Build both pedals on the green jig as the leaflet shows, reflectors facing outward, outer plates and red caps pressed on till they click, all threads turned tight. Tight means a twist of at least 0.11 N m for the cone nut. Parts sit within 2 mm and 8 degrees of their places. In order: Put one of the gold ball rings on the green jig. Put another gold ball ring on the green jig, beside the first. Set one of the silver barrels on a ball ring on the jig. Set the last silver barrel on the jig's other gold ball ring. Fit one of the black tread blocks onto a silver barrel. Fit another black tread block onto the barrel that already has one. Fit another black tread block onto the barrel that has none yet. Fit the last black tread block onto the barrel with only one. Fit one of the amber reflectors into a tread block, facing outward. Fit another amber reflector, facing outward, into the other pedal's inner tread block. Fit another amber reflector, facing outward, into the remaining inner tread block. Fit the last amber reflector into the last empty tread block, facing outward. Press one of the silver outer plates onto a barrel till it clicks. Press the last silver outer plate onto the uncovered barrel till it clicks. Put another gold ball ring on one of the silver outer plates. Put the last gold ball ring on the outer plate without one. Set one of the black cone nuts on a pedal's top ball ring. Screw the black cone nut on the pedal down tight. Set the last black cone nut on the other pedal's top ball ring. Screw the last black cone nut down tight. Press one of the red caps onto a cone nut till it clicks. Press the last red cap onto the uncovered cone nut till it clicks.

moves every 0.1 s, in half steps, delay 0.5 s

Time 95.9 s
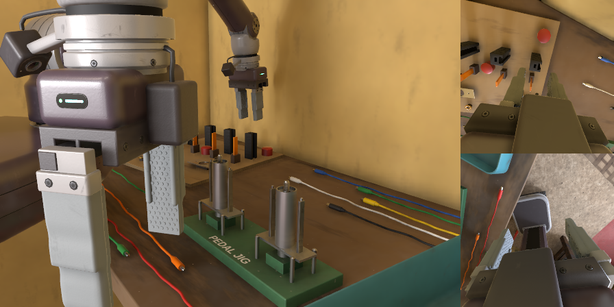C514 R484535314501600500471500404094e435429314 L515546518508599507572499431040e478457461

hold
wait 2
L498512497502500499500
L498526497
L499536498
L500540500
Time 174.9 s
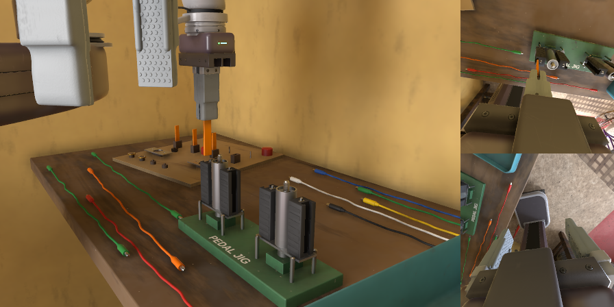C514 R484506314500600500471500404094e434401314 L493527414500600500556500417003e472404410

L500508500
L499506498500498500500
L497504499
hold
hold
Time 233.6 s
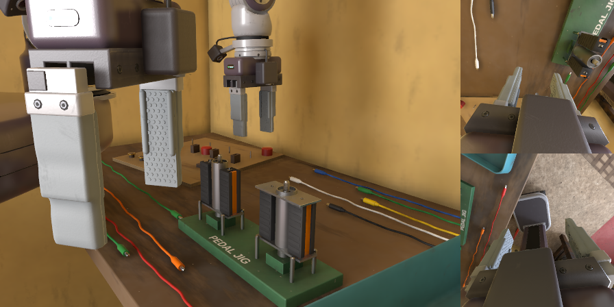C514 R484525314500600500471500404094e434420314 L512537432502600498420500440052e474423417

L444514592503496501500
L441514591
L439514588504496502500
L437516587504496502500
L437516587503496501500
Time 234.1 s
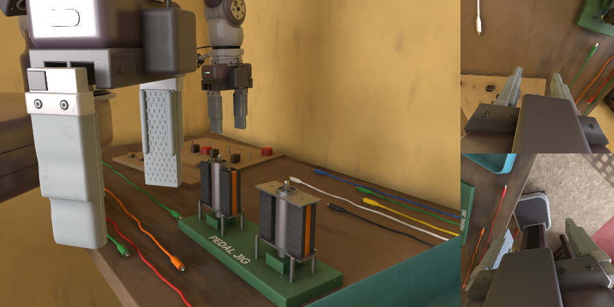C514 R484525314500600500471500404094e434420314 L500541459502600498422501437052e471426431

L436516585501496502500
L436518585502494503500
L434520584
L434518584503496501500
L436520585503494501500
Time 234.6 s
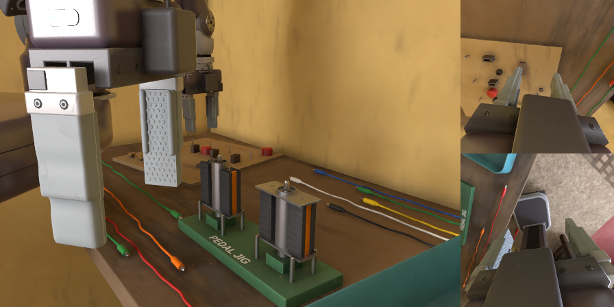C514 R484525314500600500471500404094e434420314 L483545483502600499424501435052e465431446

L437522584503494501500
L439526583503496501500
L444534580504496502500
L450540571504496502500
L468540544503496501500
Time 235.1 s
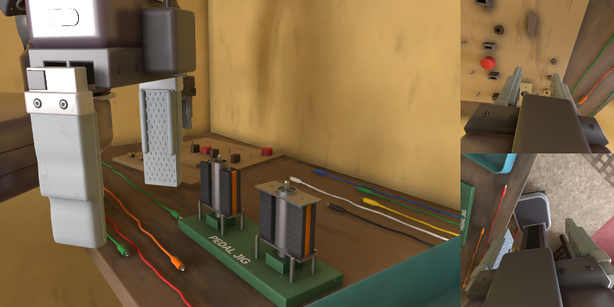C514 R484525314500600500471500404094e434420314 L466550507501600499427500431052e456440461

L487534517
L496520505
hold
hold
hold
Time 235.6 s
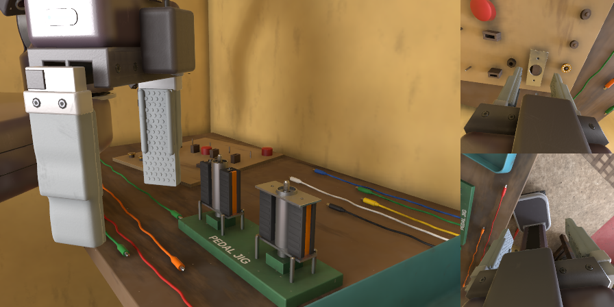C514 R484525314501600500471500404094e434420314 L451559528501600499430500429052e448456474

hold
hold
L501498497
hold
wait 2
L500508496
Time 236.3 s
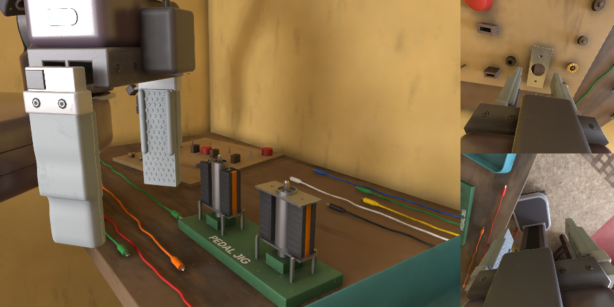C514 R484525314501600500471500404094e434420314 L450563529501600500431501428052e447460477

L500520496
L498530497501500502500
L498532497
L501522497
L501512497500500500500
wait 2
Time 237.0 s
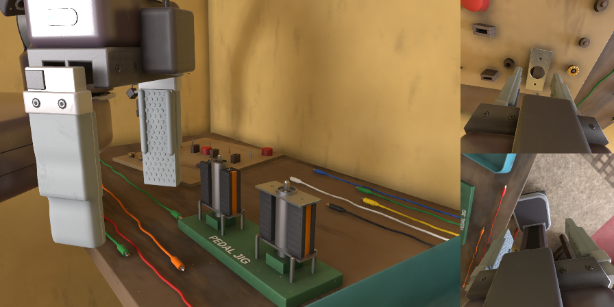C514 R484525314501600500471500404094e434420314 L450566529500600500431501428052e447462477

L499496498500500500460
L499498498500500500460
L499498498500500500460
L501498497500500500490
L501498497500500500490
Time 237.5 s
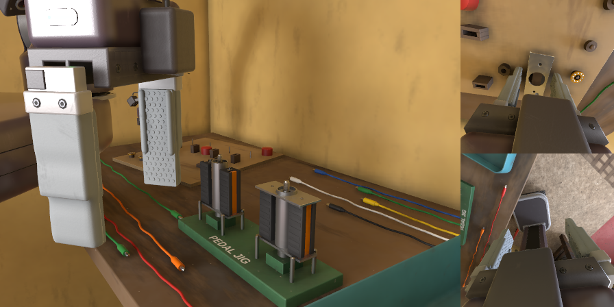C514 R484525314501600500471500404094e434420314 L450571529500600500430500428052e447466479

L501498497500500500490
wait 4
L501482497
L505464492
L520446468500502500500
L538440443500504500500
L553446427500506500500
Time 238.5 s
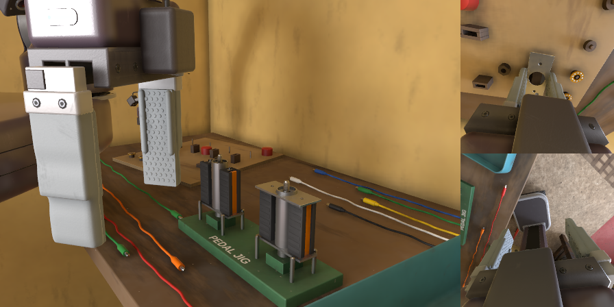C514 R484525314501600500471500404094e434420314 L450571529500600500430500428035e447466478

L559454418497508499500
L562462414497508499500
L563466413497506499500
L563468413497506499500
L562470414497506499500
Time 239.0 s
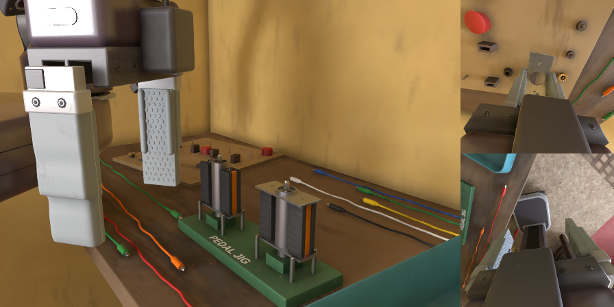C514 R484525314501600499471500404094e434420314 L456559521500600502429501430035e449455473

L562472411
L561474412499504498500
L559474409499506498500
L556476406497506499500
L552478406497504499500
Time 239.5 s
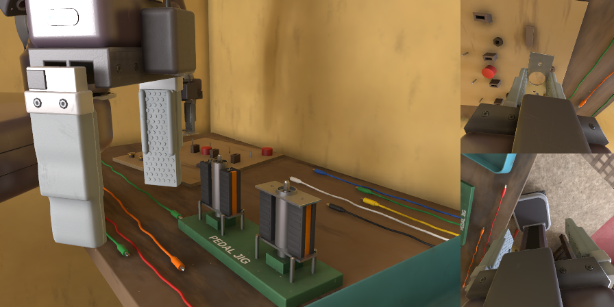C514 R484525314500600499471500404094e434420314 L474550498500600501425501434035e459439458

L548478404497504499500
L544478401497504499500
L539478397497504499500
L531480395497504499500
L525480392497504499500
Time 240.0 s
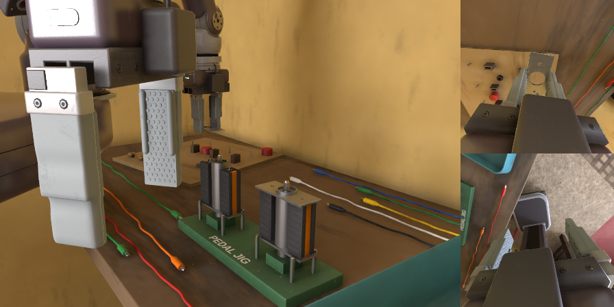C514 R484525314500600499471500404094e434420314 L490544473500600501422501437035e467430442

L517480392497504499500
L508480393497506499500
L497484391
L489488391497504499500
L479500395497504499500
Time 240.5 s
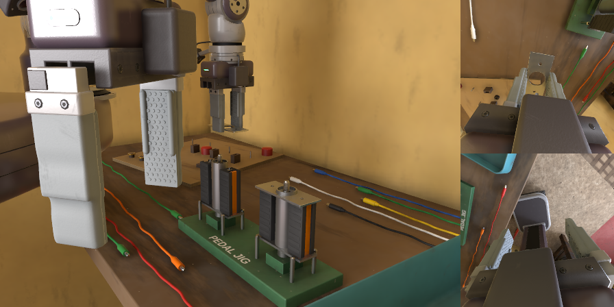C514 R484525314500600499471500404094e434420314 L501538446500600502420501440035e470424425

L473512408497504499500
L479522440
L488528474
L495520492
hold
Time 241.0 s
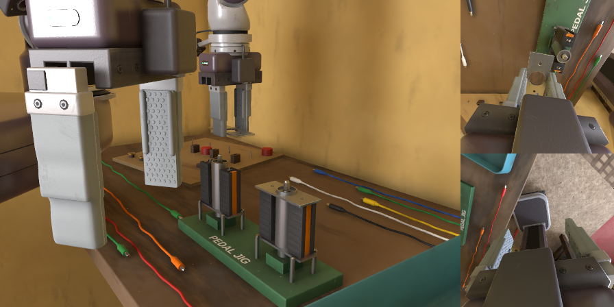C514 R484525314500600499471500404094e434420314 L502535417500600502418502443035e465419410

hold
hold
hold
hold
L498498501
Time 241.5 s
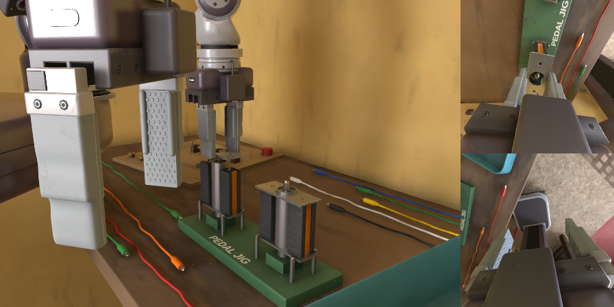C514 R484525314500600500471500404094e434420314 L498540406500600501417501445035e467421405

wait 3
L498502501497500502500
L498504501496500505500
L499506503494500509500
L501510502491498513500
L501510502491498513500
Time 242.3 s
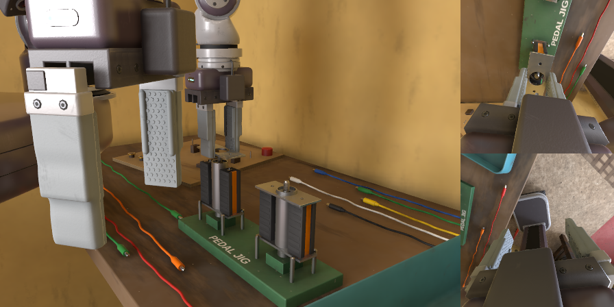C514 R484525314500600500471500404094e434420314 L498540406500600501417501445035e467421405

L501508502492498510500
L498506501
L497506499497500502500
L497504499
L496502498
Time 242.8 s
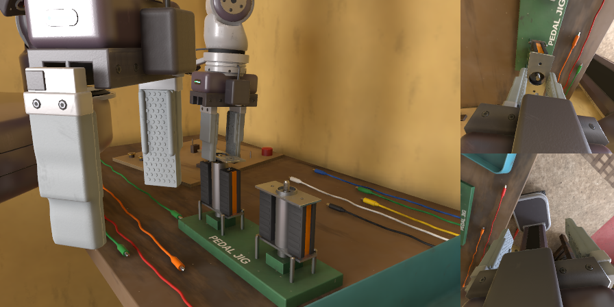C514 R484525314501600500471500404094e434420314 L498542406492600495418491444035e471423407

L493500497
hold
L496498498
L496500498502500499500
L497500499506500494500
